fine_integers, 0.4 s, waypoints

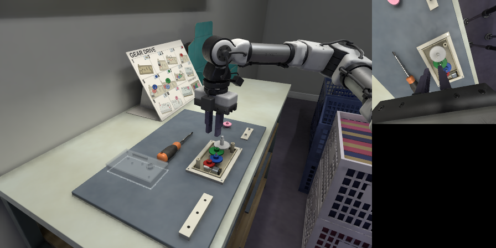R 649 -80 99, 0 0 -100, -99 16 0, 20. Camera 422 442 418, 46 -75 -47, -85 -52 0
64905,-8023,9924,-20332,23948,-8,2041

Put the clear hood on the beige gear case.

71408,-1008,10370,-12482,28891,-13,2041
